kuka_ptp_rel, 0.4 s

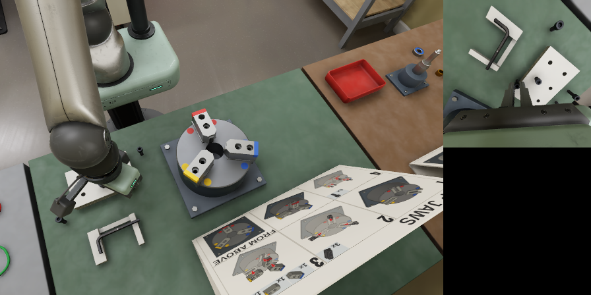R joints -10 17 -22 118 9 47 33, 460 -69 42, 0 0 -100, -77 -64 0, 11. Torso joints 430. Base. Camera 692 3 618, -36 27 -89, 45 89 9

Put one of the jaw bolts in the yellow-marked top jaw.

PTP_REL {A1 -4.15, A2 -12.28, A3 -0.66, A4 3.63, A5 -5.51, A6 -4.58, A7 7.21}
GRIP(0.0)
